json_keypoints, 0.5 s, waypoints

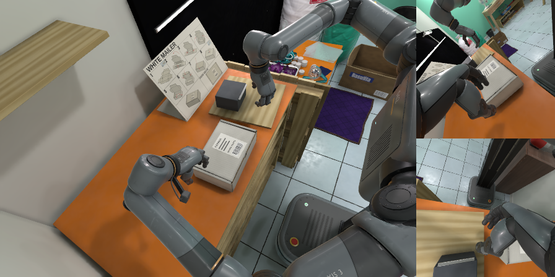R 502 -159 1024, 42 -27 -86, -77 40 -50, 45, tips 16 16 123, 26 77 125, 6 78 125, -15 78 121. L 549 248 1033, 5 -5 -100, 8 100 -5, 50, tips 17 -13 123, 27 -80 125, 6 -80 125, -16 -80 121. Camera 290 452 1641, 38 -44 -81, -86 -48 -14
{"right": {"points": [451.7, -126.7, 1127.6, 527.1, -172.4, 1040.1, 477.7, -146.4, 1007.7], "thumb": [16.5, 16.4, 123.4], "index": [26.3, 77.1, 124.7], "middle": [5.6, 77.8, 124.7], "ring": [-15.3, 77.7, 121.4]}, "left": {"points": [542.7, 253.8, 1152.6, 551.7, 282.8, 1031.3, 546.4, 212.8, 1034.5], "thumb": [17.1, -13.3, 123.2], "index": [26.5, -79.7, 124.5], "middle": [5.6, -80.3, 124.7], "ring": [-15.5, -79.8, 120.5]}}

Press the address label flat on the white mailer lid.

{"done": true}
